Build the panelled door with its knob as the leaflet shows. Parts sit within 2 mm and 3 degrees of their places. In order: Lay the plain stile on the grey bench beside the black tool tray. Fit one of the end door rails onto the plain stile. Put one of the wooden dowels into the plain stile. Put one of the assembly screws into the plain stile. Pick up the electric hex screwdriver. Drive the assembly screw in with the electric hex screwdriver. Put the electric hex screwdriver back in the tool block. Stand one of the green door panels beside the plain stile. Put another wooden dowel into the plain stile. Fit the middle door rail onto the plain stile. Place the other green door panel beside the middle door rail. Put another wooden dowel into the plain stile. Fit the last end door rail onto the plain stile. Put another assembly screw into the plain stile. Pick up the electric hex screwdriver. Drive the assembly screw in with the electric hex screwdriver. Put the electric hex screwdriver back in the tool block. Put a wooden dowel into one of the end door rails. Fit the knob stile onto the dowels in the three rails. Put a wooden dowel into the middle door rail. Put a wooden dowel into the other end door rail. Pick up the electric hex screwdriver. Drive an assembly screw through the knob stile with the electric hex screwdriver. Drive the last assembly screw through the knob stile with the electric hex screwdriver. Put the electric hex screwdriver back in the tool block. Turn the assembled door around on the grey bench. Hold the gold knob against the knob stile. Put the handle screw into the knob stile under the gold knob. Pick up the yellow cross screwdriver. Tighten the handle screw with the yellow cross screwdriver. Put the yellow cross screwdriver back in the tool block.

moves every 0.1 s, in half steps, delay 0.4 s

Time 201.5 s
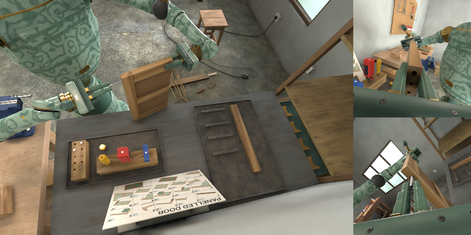C564 R460646350587499550545547424008e345666305 L507645377413501451451500587019e503638454

R522498514
R526498516
R522498514500502500500
R515498512
R512498508
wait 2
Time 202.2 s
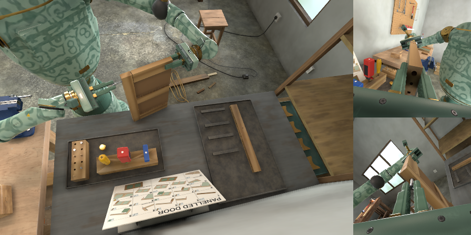C564 R464646352587499550545547424008e349667305 L507645377413501451451500587019e503638454

hold
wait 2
R499500502500500500516
hold
hold
R498498499
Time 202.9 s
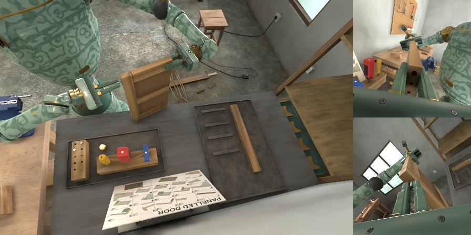C564 R467646354587499549544547424008e353669306 L507645376413501451451500587019e503638454

hold
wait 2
R482498491
R462500480499500502500
R451502470494498504500
R452506462489496513540
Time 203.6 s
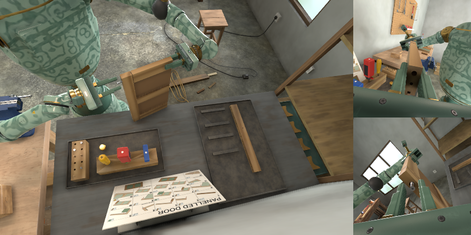C564 R467646354587499549544547424024e353669306 L507645377413501451451500587019e503638454

R472512447478496531540
R496518435469494546540
R516520425466494554500
R528522423466494558500
R533526425466494560500
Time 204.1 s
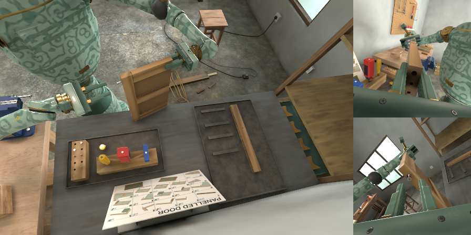C564 R457648346586508550542546422042e343663303 L507645376413501451451500587019e503638454

R533528425466494560500
R535532426466496560500
R535538427465496557500
R532546429463496557500
R526552428461494556500
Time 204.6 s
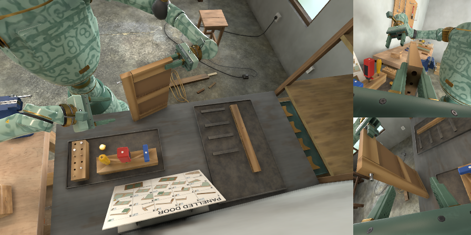C564 R463654326565561544526537411066e356644295 L507645376413501451451500587019e503638454

R520562433460494553500
R513566441460496547500
R505556457466498535500
R499540472475498521500
R497522486486498510500
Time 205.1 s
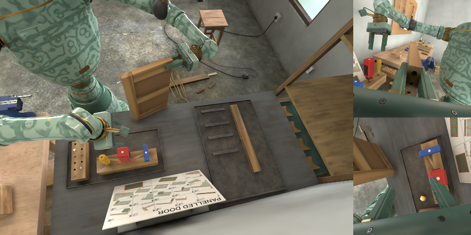C564 R471665307522595521516518403066e385625299 L507645376413500451451500587019e503638454

hold
hold
hold
hold
hold
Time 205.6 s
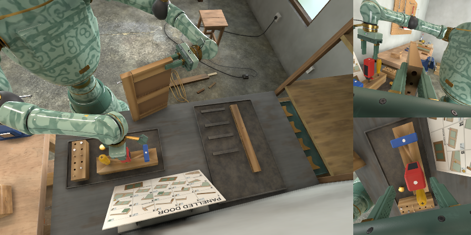C564 R473675298500600500515500401066e401620309 L507645376413500451451500587019e503638454

R499502502
hold
hold
R497498501
hold
R498500499
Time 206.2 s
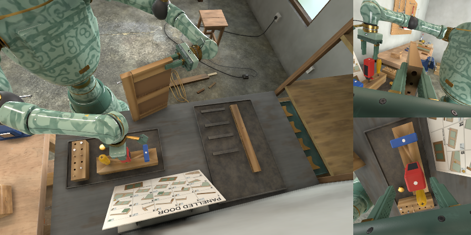C564 R473676298500600500516500401066e401621309 L507645377413500451451500587019e503638454

R494514494500496500500
R491530490500492500500
R490544492
R495552496
R498558499500498500500
R499560502
